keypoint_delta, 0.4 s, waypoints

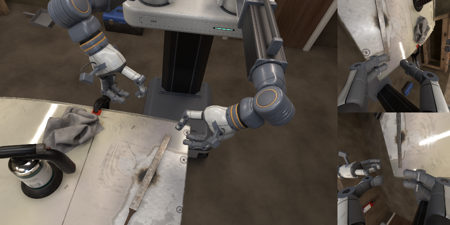R -61 477 392, 52 80 -31, -74 60 30, 36, tips 0 -27 129, 12 26 131, -12 26 130. L 81 553 342, -66 73 16, -61 -65 45, 26, tips 0 22 145, 12 -21 147, -12 -21 146. Camera 711, 5 80 59, 100 -6 0

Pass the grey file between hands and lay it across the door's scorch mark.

done
